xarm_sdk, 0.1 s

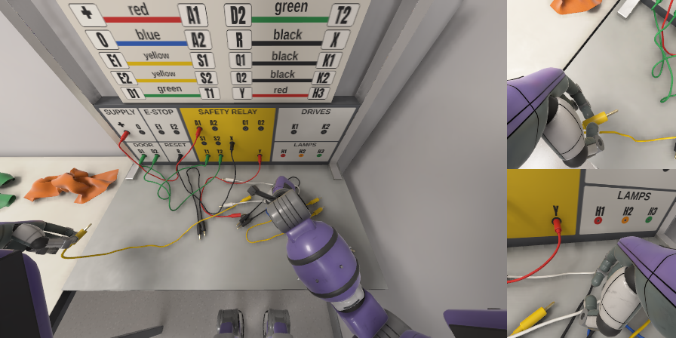R 421 -52 861, 22 34 -92, 84 -55 0, 6, tips 18 32 107, 18 63 108, 6 44 74, -10 40 66. L 243 394 959, -3 -73 -68, -44 -60 67, 1, tips 19 -35 106, 19 -57 108, 6 -46 63, -10 -43 56. Base. Head 0 52. Camera 136 0 1363, 62 0 -79, 0 -100 0
right.set_servo_cartesian([420.6, -52.1, 860.8, -179.9, -23.6, 56.8])
right.set_gripper_position(56)
right.move_thumb(17.5, 31.8, 106.6)
right.move_index(17.8, 62.7, 107.7)
right.move_middle(5.8, 43.5, 73.9)
right.move_ring(-10.1, 40.4, 65.9)
left.set_servo_cartesian([242.7, 394.0, 959.4, 135.7, -17.7, -19.6])
left.set_gripper_position(8)
left.move_thumb(19.5, -35.4, 105.8)
left.move_index(19.4, -57.0, 107.8)
left.move_middle(6.5, -45.7, 62.7)
left.move_ring(-10.3, -43.4, 55.8)
base.move(0.0, 0.0, 0.0)
head.move(0.0, 52.0)

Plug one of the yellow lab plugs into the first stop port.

right.set_servo_cartesian([406.2, -27.6, 852.8, -179.9, -23.6, 50.3])
right.move_thumb(17.6, 31.3, 106.5)
right.move_index(17.7, 62.2, 107.4)
right.move_middle(5.7, 43.8, 74.2)
right.move_ring(-10.1, 40.4, 66.0)
left.set_servo_cartesian([242.8, 394.0, 959.4, 135.7, -17.7, -19.6])
left.set_gripper_position(0)
left.move_thumb(21.3, -43.5, 101.8)
left.move_index(20.5, -48.7, 102.8)
left.move_middle(6.5, -45.7, 62.8)
left.move_ring(-10.3, -43.4, 55.9)
base.move(0.0, -0.1, 0.0)
